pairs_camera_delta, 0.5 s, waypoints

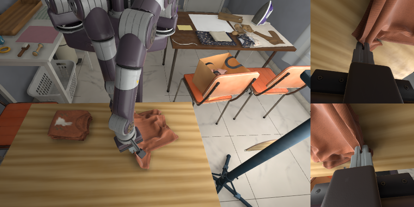R -144 66 785, 4 61 79, -100 3 3, 3. L -96 192 683, 4 59 81, 88 -41 25, 2. Base. Camera 1528, 8 -62 -78

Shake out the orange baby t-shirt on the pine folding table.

R: position x=-55 y=+28 z=+22 rotation rx=+1.0 ry=+1.9 rz=-0.6 grip=-2 | L: position x=-53 y=+34 z=+18 rotation rx=-0.4 ry=+1.8 rz=-1.1 grip=-2 | base forward=+0 left=+0 turn_left=+0.0
